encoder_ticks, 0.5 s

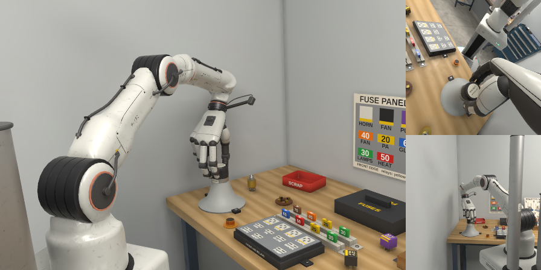R joints 0 52 53 -45 130 138, 676 -10 130, 14 -1 -99, -99 8 -15, 62, tips 21 25 176, 34 108 178, 8 108 178, -14 57 94, -30 55 85. Torso joints 562. Base. Camera -452 -544 536, 86 45 -22, 44 -89 -7
2045,2642,2650,1540,3526,3617,62,21,25,176,34,108,178,8,108,178,-14,57,94,-30,55,85,562,0,0,2048

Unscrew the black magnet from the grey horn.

2027,2625,2679,1497,3501,3503,39,22,41,174,33,96,177,9,97,176,-14,58,91,-30,56,83,562,0,0,2048
